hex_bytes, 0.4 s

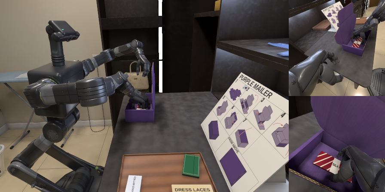R -34 463 921, 1 98 18, 100 0 -8, 45, tips 15 6 124, 15 87 126, 6 44 74, -10 40 65, -21 39 59. L -37 339 1210, -23 94 -25, -74 0 67, 41, tips 15 -19 124, 23 -74 126, 6 -75 125, -10 -40 66, -22 -39 60. Base. Camera 484, -2 39 92, 100 4 0

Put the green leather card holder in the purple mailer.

7907D447E7F97FF81D88C80080080080080080080080080080180180C8008008007FD7FD80180080080093C800800800800800800800800800800800800800800800800800800
